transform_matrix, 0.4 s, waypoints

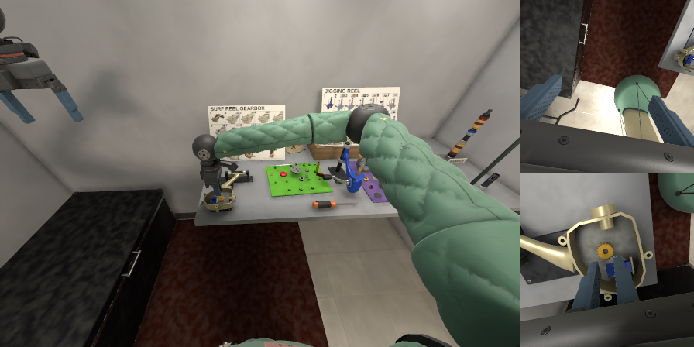R 640 133 893, 0 -4 -100, -100 2 0, 18. L 603 499 1233, 0 0 -100, 0 -100 0, 110. Base. Head -4 41. Camera 128 -1 1426, 75 -5 -66, -7 -100 0
right matrix: -0.016 -1.000 0.002 0.640 -0.999 0.016 -0.041 0.133 0.041 -0.003 -0.999 0.893; gripper: 0.018
left matrix: 1.000 0.001 0.000 0.603 0.001 -1.000 -0.001 0.499 0.000 0.001 -1.000 1.233; gripper: 0.110
base: 0.000 0.000 0.000
head: -0.070 0.724

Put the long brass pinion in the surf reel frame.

right matrix: -0.022 -1.000 -0.002 0.676 -0.991 0.022 -0.136 0.038 0.136 -0.001 -0.991 0.902; gripper: 0.025
left matrix: 1.000 0.000 0.000 0.603 0.000 -1.000 0.000 0.498 0.000 0.000 -1.000 1.233
